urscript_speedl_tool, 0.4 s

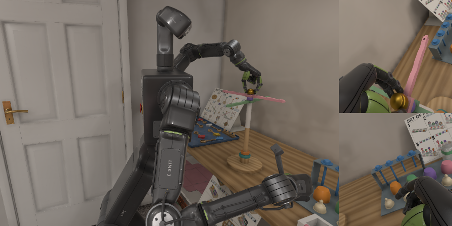R 391 412 662, 7 49 87, 100 -4 -6, 47, tips 15 4 125, 16 89 126, 6 43 74, -10 40 66, -21 39 60. L 394 184 1078, 0 100 1, -100 0 10, 23, tips 15 -27 124, 25 -65 126, 6 -65 124, -10 -41 57, -22 -41 51. Base. Camera 1383, 0 27 96, 100 0 0

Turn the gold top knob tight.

speedl(in_tool([0.000, 0.001, 0.000, 0.00, 0.00, 0.00]), a=5) # right
rq_move(131) # right
set_thumb([0.000, 0.000, 0.000]) # right
set_index([0.000, 0.000, 0.000]) # right
set_middle([0.000, 0.000, 0.000]) # right
set_ring([0.000, 0.000, 0.000]) # right
set_little([0.000, 0.000, 0.000]) # right
speedl(in_tool([-0.004, -0.001, 0.000, 0.01, -0.01, 1.76]), a=5) # left
rq_move(233) # left
set_thumb([0.000, 0.000, 0.000]) # left
set_index([0.000, 0.000, 0.000]) # left
set_middle([0.000, 0.000, 0.000]) # left
set_ring([0.001, -0.004, -0.002]) # left
set_little([-0.001, -0.004, -0.003]) # left
set_base([0.000, 0.000, 0.000])
